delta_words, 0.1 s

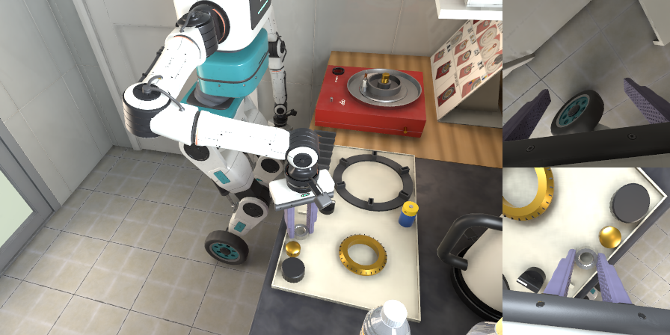R 63 708 511, 0 100 0, -97 0 -23, 37. L 52 1224 1382, -4 100 -5, 70 -1 -72, 128. Base. Camera 1512, -5 69 72, 100 8 0

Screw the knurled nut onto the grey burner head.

R right 1 up 16 away 2 tipaway 0 close 10 B500500500
